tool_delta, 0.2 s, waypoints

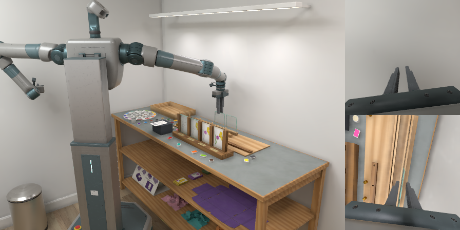R 345 625 2082, 0 100 0, 80 0 60, 23. L -1055 414 2170, -36 -4 93, 93 1 36, 22. Base. Camera 774, -1 30 96, 100 2 0

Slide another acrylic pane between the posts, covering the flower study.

R500500492501500501477 L500500500500499500500 B500500500
